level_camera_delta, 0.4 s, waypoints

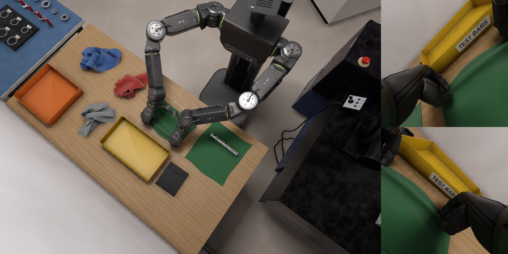R -223 1263 409, -1 100 -2, -62 -2 -78, 12, tips 12 26 104, 18 51 105, 3 51 105, -10 51 102, -23 51 91. L -89 1263 296, -1 100 -2, 62 2 78, 8, tips 12 -28 104, 17 -49 105, 3 -48 105, -11 -48 102, -23 -50 92. Base. Camera 2095, 0 96 28, 100 0 0

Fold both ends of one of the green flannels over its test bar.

R502502502500500500491t500504501i500494500m500494500r500492500l500493500 L502502502500500500492t500494500i500508500m500508500r500508500l500509500 B500500500
